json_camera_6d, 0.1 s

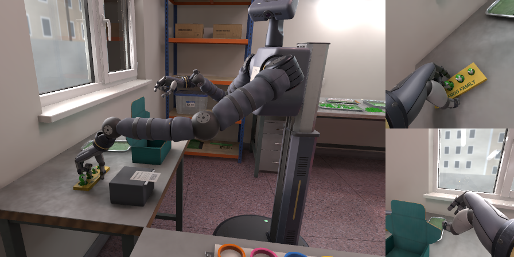R -165 -182 1255, -58 74 -34, -80 -60 3, 19, tips 15 23 124, 16 70 126, 7 44 74, -10 40 66, -21 39 60. L -374 173 920, -2 96 29, 99 6 -11, 42, tips 15 -8 124, 15 -87 126, 6 -44 74, -10 -40 66, -21 -39 59. Base. Camera 467, 2 -95 -30
{"right": {"position": [-0.165, -0.182, 1.255], "rotation": [0.183, -0.293, -0.938, -0.796, -0.605, 0.034], "gripper": 0.019, "thumb": [0.015, 0.023, 0.124], "index": [0.016, 0.070, 0.126], "middle": [0.007, 0.044, 0.074], "ring": [-0.010, 0.040, 0.066], "little": [-0.021, 0.039, 0.060]}, "left": {"position": [-0.374, 0.173, 0.920], "rotation": [0.126, -0.285, 0.950, 0.992, 0.059, -0.113], "gripper": 0.042, "thumb": [0.015, -0.008, 0.124], "index": [0.015, -0.087, 0.126], "middle": [0.006, -0.044, 0.074], "ring": [-0.010, -0.040, 0.066], "little": [-0.021, -0.039, 0.059]}, "base": [0.000, 0.000, 0.000]}

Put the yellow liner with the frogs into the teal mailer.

{"right": {"position": [-0.165, -0.183, 1.255], "rotation": [0.184, -0.293, -0.938, -0.795, -0.605, 0.033], "gripper": 0.019, "thumb": [0.015, 0.023, 0.124], "index": [0.016, 0.070, 0.126], "middle": [0.007, 0.044, 0.074], "ring": [-0.010, 0.040, 0.066], "little": [-0.021, 0.039, 0.060]}, "left": {"position": [-0.374, 0.178, 0.922], "rotation": [0.125, -0.285, 0.950, 0.992, 0.061, -0.112], "gripper": 0.029, "thumb": [0.015, -0.020, 0.124], "index": [0.016, -0.075, 0.126], "middle": [0.006, -0.044, 0.072], "ring": [-0.010, -0.041, 0.064], "little": [-0.021, -0.039, 0.057]}, "base": [0.000, 0.000, 0.000]}
